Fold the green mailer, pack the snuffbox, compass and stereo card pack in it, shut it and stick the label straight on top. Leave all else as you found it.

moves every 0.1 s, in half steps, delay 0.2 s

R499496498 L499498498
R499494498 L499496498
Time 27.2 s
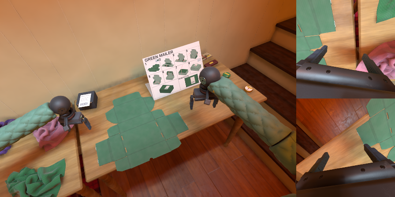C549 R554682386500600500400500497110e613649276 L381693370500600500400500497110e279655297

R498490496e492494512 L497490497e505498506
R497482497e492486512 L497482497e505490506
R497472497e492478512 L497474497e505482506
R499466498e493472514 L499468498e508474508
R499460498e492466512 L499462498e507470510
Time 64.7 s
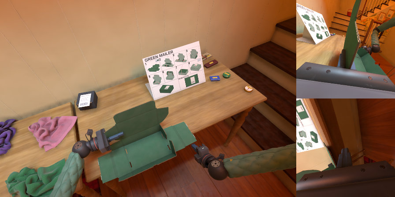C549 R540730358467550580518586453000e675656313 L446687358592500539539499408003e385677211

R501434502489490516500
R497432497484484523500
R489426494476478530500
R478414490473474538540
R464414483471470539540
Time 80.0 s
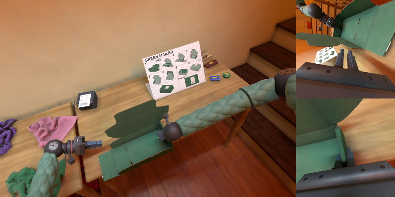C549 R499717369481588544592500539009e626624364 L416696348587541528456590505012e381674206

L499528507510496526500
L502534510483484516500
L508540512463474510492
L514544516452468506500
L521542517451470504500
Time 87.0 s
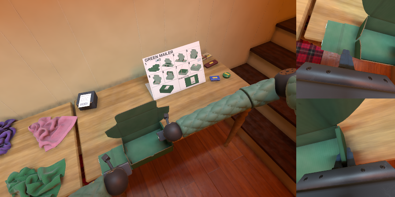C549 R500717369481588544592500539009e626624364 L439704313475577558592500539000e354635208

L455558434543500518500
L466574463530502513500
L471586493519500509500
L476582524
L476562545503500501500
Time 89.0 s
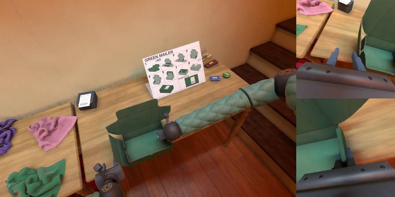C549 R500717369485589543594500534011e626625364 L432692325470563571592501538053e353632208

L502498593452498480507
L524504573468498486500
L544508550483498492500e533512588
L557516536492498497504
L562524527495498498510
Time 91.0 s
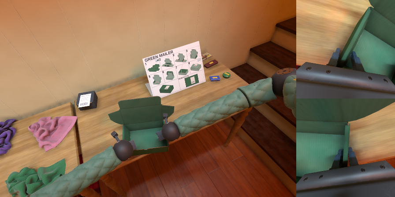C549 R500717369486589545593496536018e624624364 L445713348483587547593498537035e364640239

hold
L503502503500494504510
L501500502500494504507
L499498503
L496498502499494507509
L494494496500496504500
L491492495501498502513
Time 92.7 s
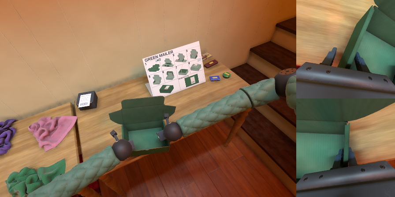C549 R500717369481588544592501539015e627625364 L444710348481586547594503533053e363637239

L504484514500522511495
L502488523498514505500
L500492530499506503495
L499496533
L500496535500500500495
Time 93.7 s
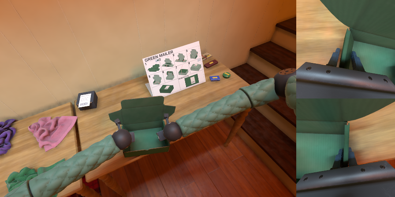C549 R500717369481588544592500538015e626625364 L444706362483585550598511514036e365633249

L498494505
L495496502501498502500
L495496502
L495496502
L493494503
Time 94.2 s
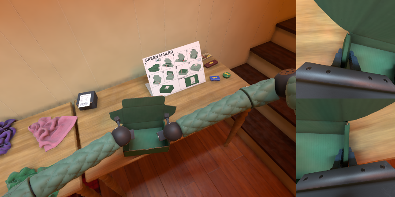C549 R500717369482588544593501537015e627625364 L444705364485585550599510514021e365632249

hold
L490494502
hold
hold
L496498502
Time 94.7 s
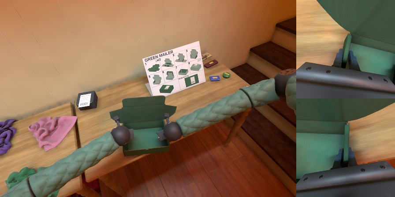C549 R500717369481588544593502536015e627625364 L443705364485585550599509514017e365632249

hold
hold
hold
hold
L504500494501498497500
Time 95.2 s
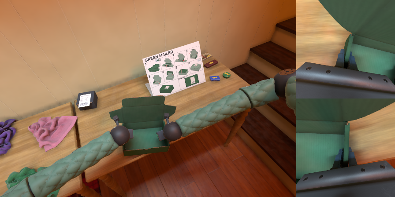C549 R500717369482588544593501536015e626625364 L442705364483585550598511514009e365632249

L504504485501494497500
L504510474500490496500
L505514467499486494500
L507518462499484492500
L510518463499484492500
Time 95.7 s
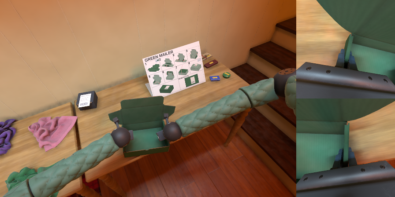C549 R499717368482588544592500539014e626624364 L442706361481585550598510519009e364634246

L508518464499484492500
L510518463498484490500
L512518462498484490500
L513518466499484492500
L510510478498490495500
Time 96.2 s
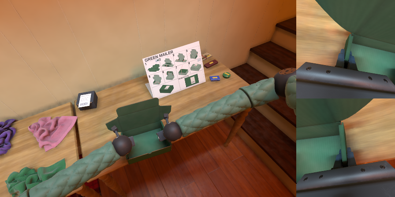C549 R500717368482589543592500540011e626624364 L443711351480585548594502534009e364639240

L508504488
hold
hold
L501500497497500497509
L499500498
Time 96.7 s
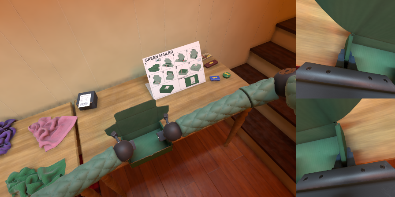C549 R500717368482589543592500539009e626624364 L444713349480586548592500538009e365640239

L498508501
L498518501
L498526501
L496532502
L497532503
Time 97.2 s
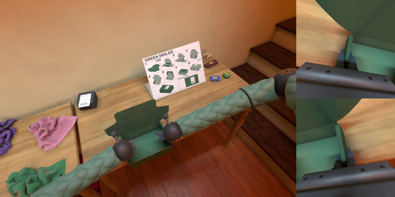C549 R500717368482588543592500539009e626624364 L444714349481587547593500538010e365641239

L497532503501498502500
L495530504
hold
hold
hold
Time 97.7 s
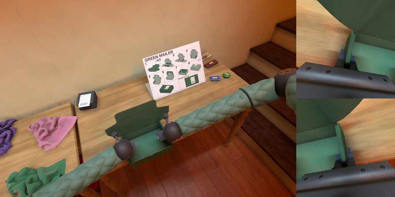C549 R500717368482589543592500539009e626624364 L444717349482589543592500538010e366641240

R501504502506500504500 L495516504508500503521
R501504502505500502500 L497510503505500502500
R501502502503500501500 L498502501505500502500
R500500500503500501500 L499492498505500502500
R500500500503500503500 L502478490
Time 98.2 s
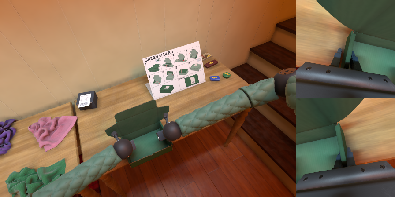C549 R500717368483590541592500539009e626624364 L444717349483590541593500538031e365641240

L506460480503500503500
R502500499 L512438468
R505500502 L519424465502498499500
R519500513 L531424477499490494500
R539500529e529482496 L547430497496480486500e511494535
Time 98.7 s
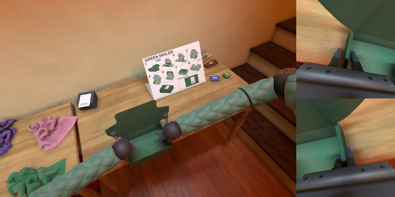C549 R500717368482589542592500539009e626624364 L445708344482589542593500538031e362637238

R564502550 L564440520494462472500e531512554
R583502564 L573450540490444458500
R591502567 L576458547489434450500
R593502570 L576456552488430448500
R591502571 L573458551487428447500
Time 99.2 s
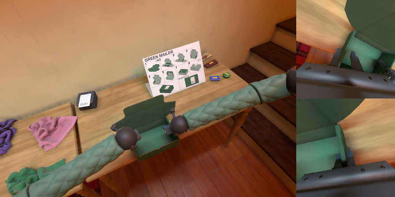C549 R513717379482589541592501539009e641617361 L460692348492594533573482566031e370642249

R590502569 L571458552485430447500
R589502568 L569462552482432449500
R590502569e548474479 L569464557478432451500
R588502570 L569468561472434456500
R586502569 L566468565467436456508
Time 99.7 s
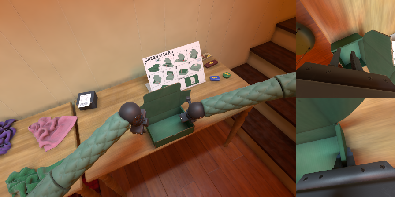C549 R537717397482590540592501538009e658609354 L479681363520595523505475597031e387656260

R571502556 L551470556461440456500
R551502541 L530472543456442456508
R528504523 L505474531452446456500
L487478519449450455506
R501506502 L479478516445452455500
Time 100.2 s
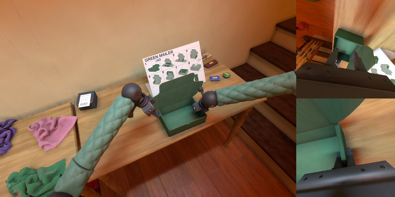C549 R555717412483590540592501538009e666604350 L492674378549587510449520584044e405666269

L479482518442456454506
L482480523439456453500
L482482523439456453505
L481480522439456453500
L480482520439456453506
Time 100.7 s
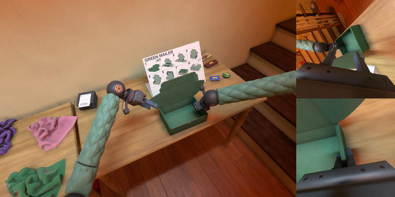C549 R555718412483590539593501538009e667604350 L487669384581559498445577531061e414674268

L480480520439456453500
L478480521439454453506
L478480521440456454500
L483482521440456454505
L493482523446460458500
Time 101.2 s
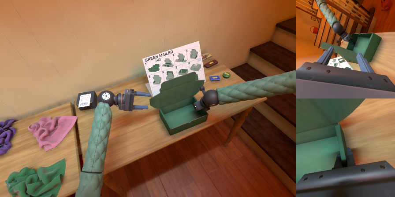C549 R555718412483590540593501538009e667604350 L481664391597517516491591459073e423685259

L508486523455466463500
L541490528474478476500
L574494533492492492497
L590496534502498499500
L586498532508500503487
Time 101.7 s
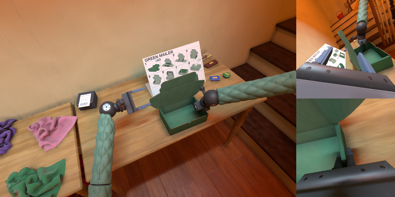C549 R555717412483590540593501538009e667604350 L486661398593500537526571435078e434692256

L562496516532500512500
L533494501553500520500
L510496493540500515500
hold
hold
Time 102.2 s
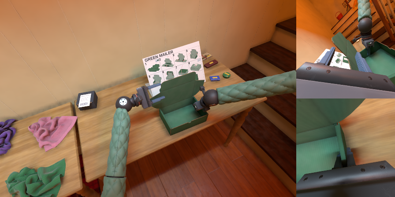C549 R555718412483590539593501538009e666604350 L502661403593500537518587455064e443692261

hold
L504498494532500512489e502496505
L506498489566500525483
L507500486579500530500
L504502485579500530484
